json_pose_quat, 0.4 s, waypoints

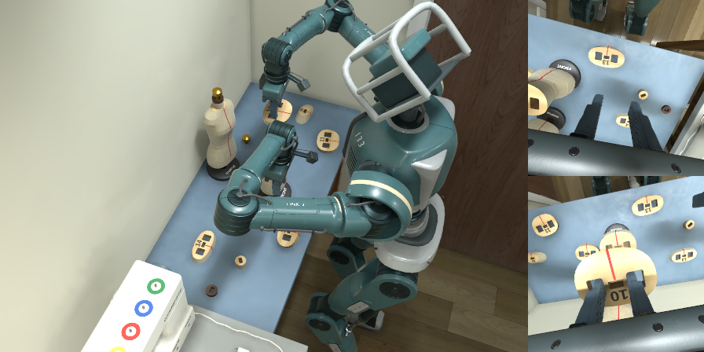R 392 -107 385, 0 0 -100, -4 100 0, 29. L 315 76 286, 0 -1 -100, 1 100 -1, 36. Base. Camera 14 1032 1567, 21 -59 -78, -94 -34 0
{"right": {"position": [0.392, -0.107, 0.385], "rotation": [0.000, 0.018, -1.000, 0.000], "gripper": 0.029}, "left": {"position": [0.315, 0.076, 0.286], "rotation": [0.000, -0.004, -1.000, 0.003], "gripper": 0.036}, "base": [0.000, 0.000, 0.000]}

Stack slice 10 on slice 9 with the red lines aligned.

{"right": {"position": [0.388, -0.098, 0.370], "rotation": [0.000, -0.003, -1.000, 0.001], "gripper": 0.000}}
